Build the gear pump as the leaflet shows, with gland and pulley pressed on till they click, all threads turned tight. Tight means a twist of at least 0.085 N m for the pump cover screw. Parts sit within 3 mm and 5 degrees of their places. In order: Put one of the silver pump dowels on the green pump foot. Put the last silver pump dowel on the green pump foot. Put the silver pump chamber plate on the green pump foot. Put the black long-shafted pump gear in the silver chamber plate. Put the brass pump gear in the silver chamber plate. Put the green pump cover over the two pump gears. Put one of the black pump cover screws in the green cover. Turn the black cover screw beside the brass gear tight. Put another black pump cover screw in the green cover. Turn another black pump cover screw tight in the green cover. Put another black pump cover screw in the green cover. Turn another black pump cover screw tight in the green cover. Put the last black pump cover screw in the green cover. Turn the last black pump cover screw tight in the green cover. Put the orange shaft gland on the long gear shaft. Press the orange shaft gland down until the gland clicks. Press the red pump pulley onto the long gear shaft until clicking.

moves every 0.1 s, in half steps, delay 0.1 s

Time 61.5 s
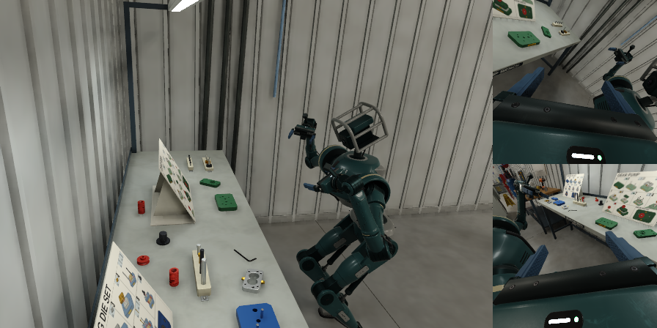C520 R584641739462522410408491537110e623698813 L584643608456524587575457550110e643696557

hold
R500496500 L500496500
R500488500e500488500 L500488500e500488500
R500476500e500476500 L500476500e500476500
R500464500e500464500 L500464500e500464500
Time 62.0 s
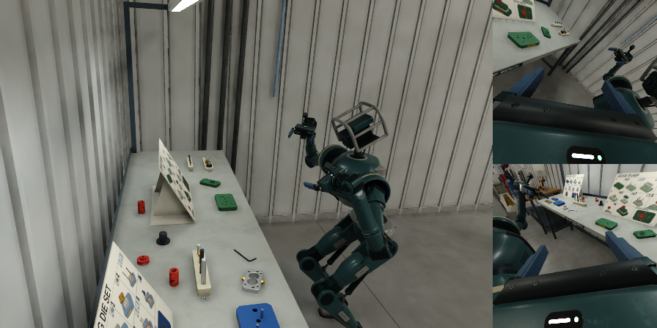C520 R584639739462522410408491537110e623695813 L584640608456524587575457550110e643693557

R500456500e499454501 L500456500e501456499
R500448500e497448503 L500448500e500448497
R500450500e499448501 L500450500e500450497
R500454500e500454500 L500454500e500454500
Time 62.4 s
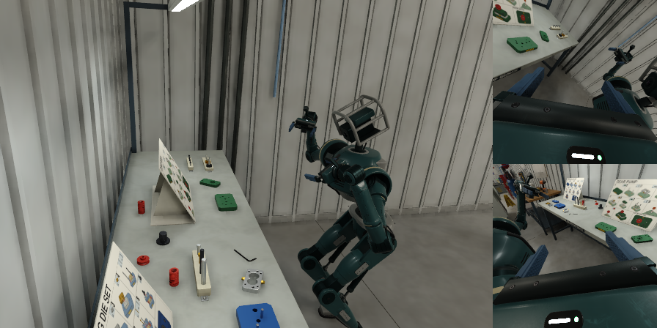C520 R584628739461522410408491537110e623685814 L584630608456524587575457550110e643683556

R500458500e501458499 L500458500e500458500
R500458500e500458500 L500458500e500458500
R500460500e500460500 L500460500e500460500
R500458500e500458500 L500458500e500458500
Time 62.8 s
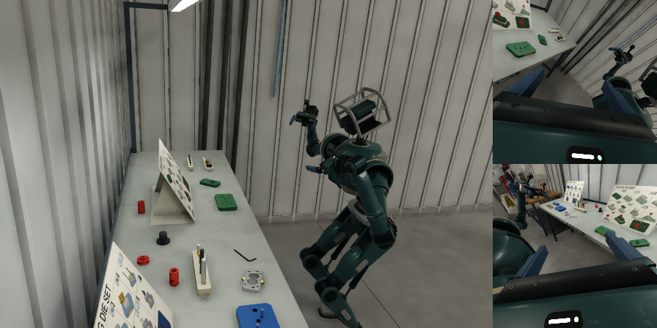C520 R584620739462522410408491537110e623676814 L584621608456524587575457550110e643674556

R500458500e500458500 L500456500e500458500
R500460500e500460500 L500460500e499460501
R500460500e500460500 L500460500e499462501
R500460500e500460500 L500460500e500460500
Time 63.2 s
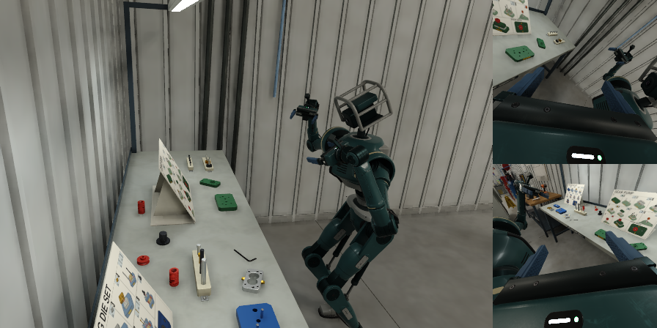C520 R584611739462522410408491537110e623667814 L584612608456524587575457550110e643666556

R500462500e500462500 L500460500e500460500
R500462500e500462500 L500462500e500462500
R500462500e500462500 L500462500e500462500
R500462500e500462500 L500464500e501464501
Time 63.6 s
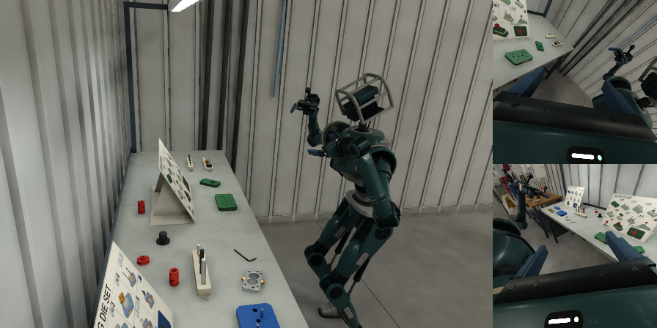C520 R584603739462522410408491537110e623659814 L584604608456524587575457550110e643657556

R500464500e500464497 L500464500e501464501
R500470500e503472494 L500470500e500470506
R500480500e503482494 L500480500e499480504
hold
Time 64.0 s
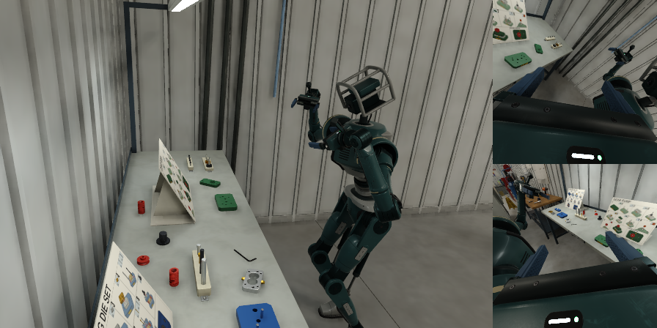C520 R584597739462522410408491537110e623653813 L584598608456524586575457550110e643651557

hold
hold
hold
hold
R500500500500500500460 L495510490497494500472
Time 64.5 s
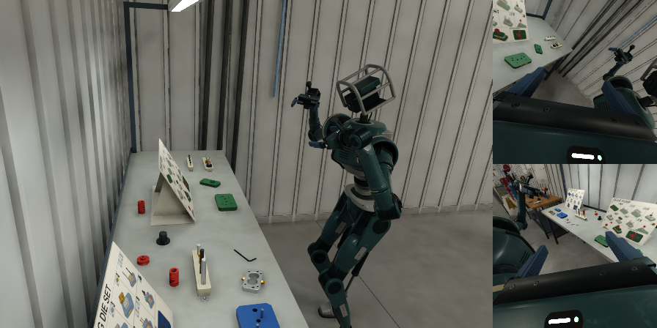C520 R584597739462522410408491537110e623653813 L584598608456524587575457550110e643651557

R500500500500500500460 L489522479494486500500
R500500500500500500460 L481538467490476499500
R500500500500500500460 L477548457487468499500
R500500500500500500460 L476554452486464498500
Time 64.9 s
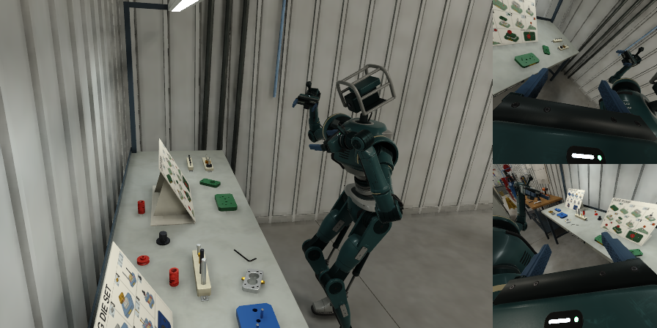C520 R584597739462522410408491537088e623653813 L581604603446528579568460561088e647655558

R500500500500500500460 L476554449487464496500
R500498500500500500460 L476554449486464495500
R500498500500500500460 L476556449486464495500
L479554449487464494500
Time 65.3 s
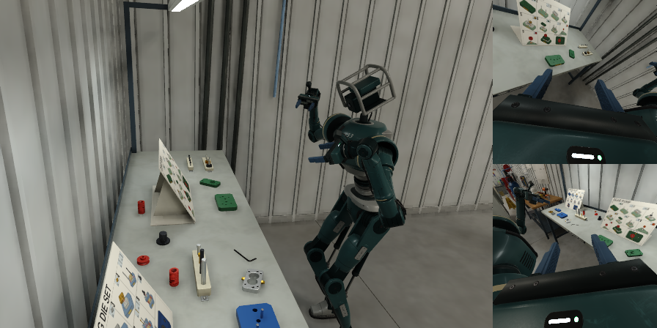C520 R584596739462522410408491537052e623653813 L576615592428536559549466580082e652662561

R500500500 L479554449487464491500
L479554449487464491500
L480554450488464492500
L482552449490464491500
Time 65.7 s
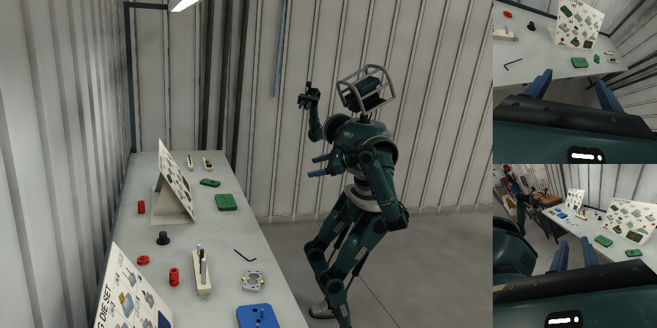C520 R584596739462522410408491537025e623653813 L571626581418545535524471593082e657666563

L482552449489462488500
L482552449489462488500
L483552450491464489500
L486552450492464488500
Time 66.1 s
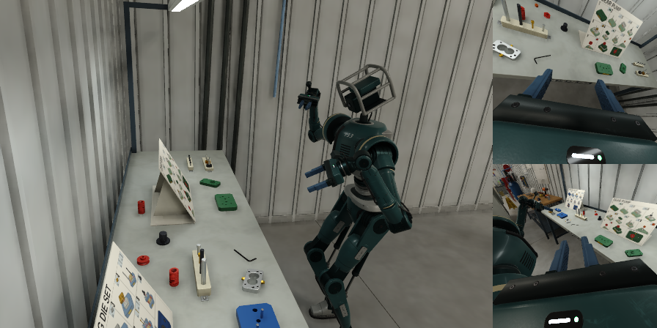C520 R584596739462522410408491537025e623653813 L567637570416553509496477597082e661667564

L486552450494464486500
L486550450495464488500
L486552453495462488500
L487552451495462488500
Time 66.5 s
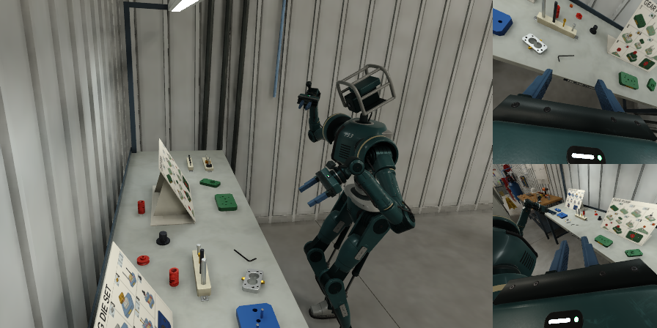C520 R584596739462522410408491537025e623653813 L564648560422560486470482594082e662666564

L489550452496464486500
L489548452498464487500e484488491
L488548454499464486500e477488490
L489550455499464486500
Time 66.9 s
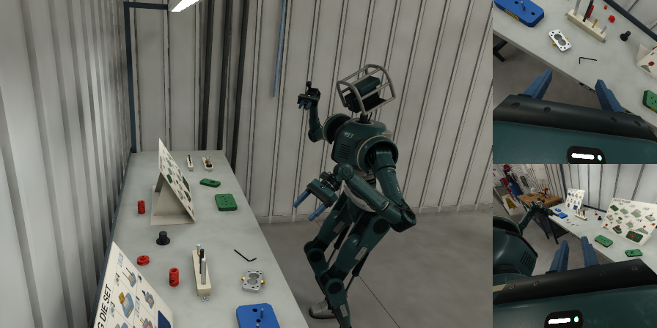C520 R584596739462522410408491537025e623653813 L561659550434567465444488582082e659663562

L491548457499464486500
L492548458501462487500
L492548458504464487500
L491548459504464487500e459492498
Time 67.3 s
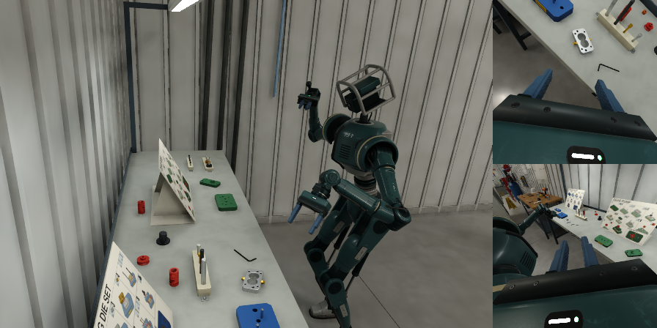C520 R584596739462522410408491537025e623653813 L559669541453573450424495564082e651662561

L491546459505466488500e460480494
L493536466504470490500e467476492
L496528478503480494500e476482494
L499514489501490496500e487490496
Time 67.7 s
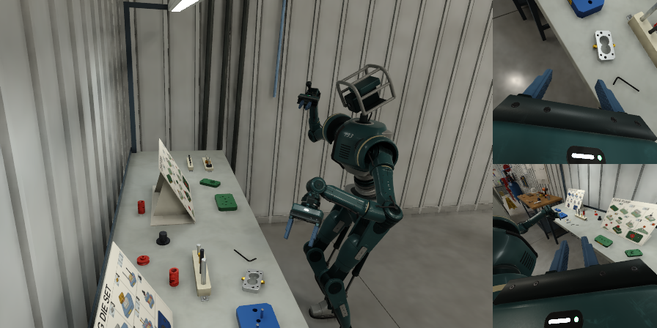C520 R584596739462522410408491537025e623653813 L557678533472578444411500545082e644658560

L500504497501496499500
L500500500
hold
hold
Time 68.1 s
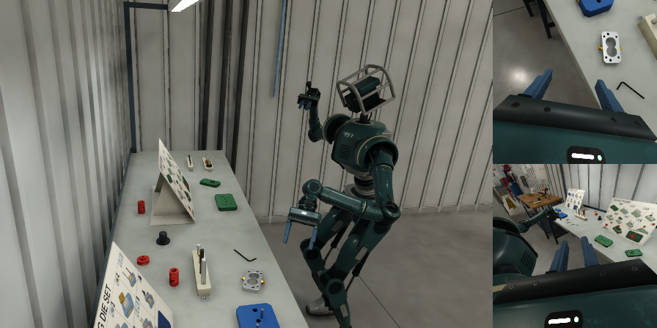C520 R584596739462522410408491537025e623653813 L557679532474579444409500542082e644657559

B506498503
B515494507
B527489513
B538485517
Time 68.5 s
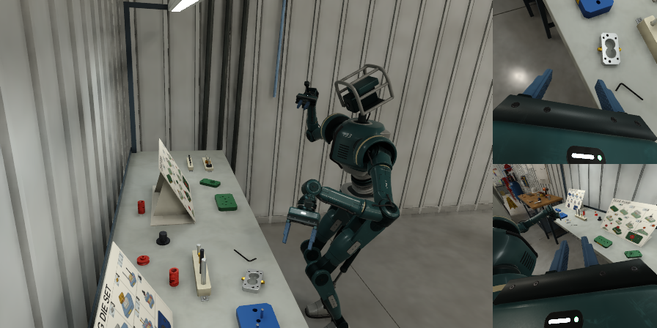C520 R580596739463522410407491536025e619653813 L556679531475579444409500541082e642657560

B548481522
B554479525
B559477528
B563476529
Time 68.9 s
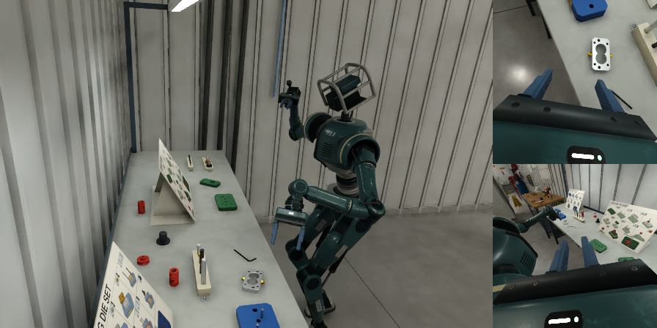C520 R551596738470522407405491529025e583653815 L543679529479579442406500534082e626657564

B564476529
B562477529
B558478527
B552480525
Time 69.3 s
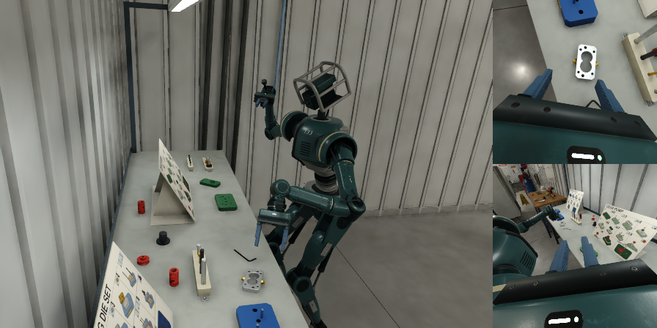C520 R520597734478522405403491521025e545653813 L529679525484579440403500526082e609657567

B544483521
B535486517
B525490511
B513495506
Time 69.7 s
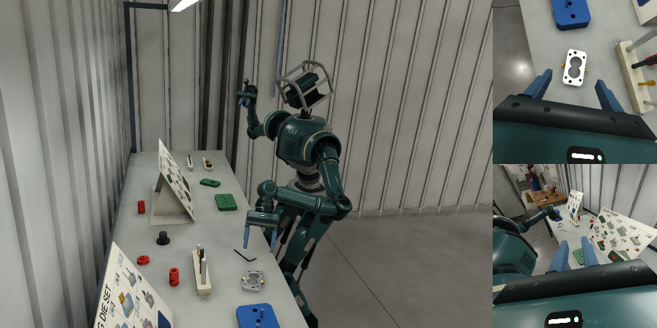C520 R501597730483522404402491516025e522653811 L521679522487579440402500521082e599657568

hold
hold
hold
hold
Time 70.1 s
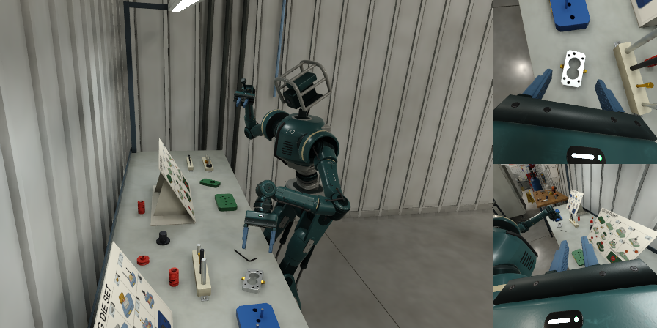C520 R501596730483522404402491515025e521653811 L521679522487579440402500521082e599657568

hold
hold
hold
hold
R493508510501502499500
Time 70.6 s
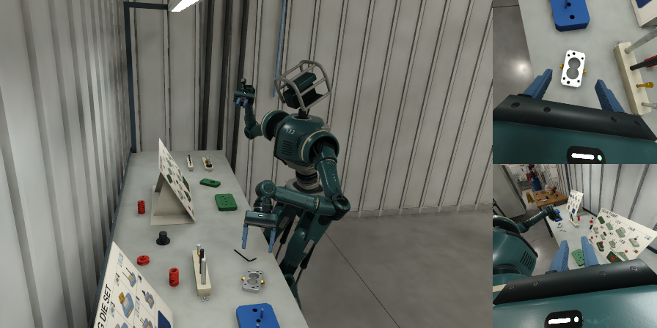C520 R500596730483522404402491515025e521653811 L521679522487579440402500521082e599657568

R487518523504506498500
R475536542508512497500
R465552560511518497500
R457564574512520495500
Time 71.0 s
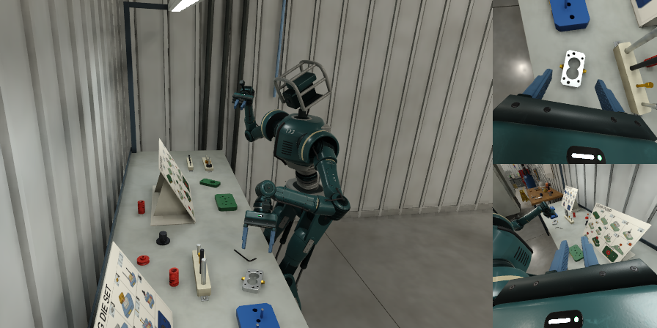C520 R497602736478526406403492521025e522657809 L521679522487579440402500521082e599657568

R456570582515522495500
R456576584517526493500
R458578583516526491500e543540488
R459582581515526489500e567528501
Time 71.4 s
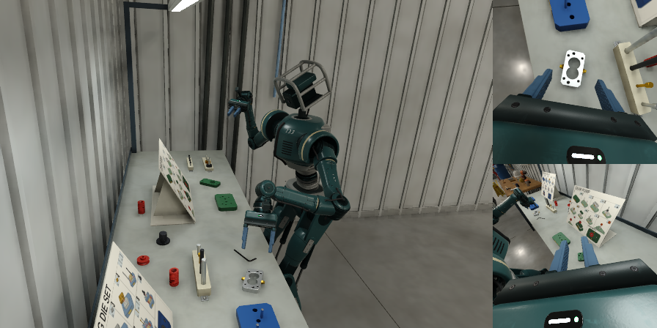C520 R487619755462538415408494538025e530670804 L521679522487579440402500521082e599657568

R460582580514528491500e584516508
R462584579514528491500e587510508
R462584579514528491500e575506503
R462586579512530489500e558510496
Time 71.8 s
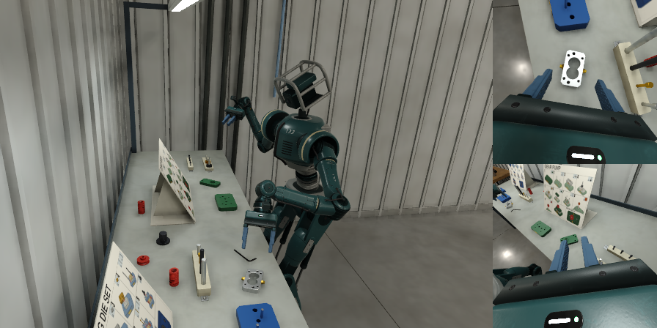C520 R479637772450548428416496555025e547673805 L521679522487579440402500521082e599657568

R462586579512530489500
R463586577512530489500
R460586577511532488500
R460586577509532487500
